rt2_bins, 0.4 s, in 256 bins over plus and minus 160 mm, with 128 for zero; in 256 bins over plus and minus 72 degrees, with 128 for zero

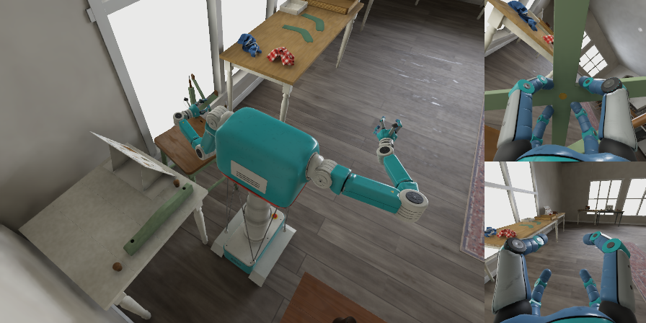R 501 -398 379, 97 26 0, 18 -68 -71, 73, tips 0 -43 123, 43 0 123, 0 43 123, -43 0 123. L 292 619 144, 98 -22 0, 0 -1 100, 57, tips 0 35 122, 30 0 122, 0 -35 122, -20 0 124. Base. Camera -706 -376 1302, 51 36 -78, 58 -81 1

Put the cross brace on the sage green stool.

0 128 128 128 128 128 128 108 128 128 128 128 128 128 128 128 128 128 128 128 135 127 109 128 128 128 170 128 128 129 128 128 128 128 128 128 128 128 128 128 128 128
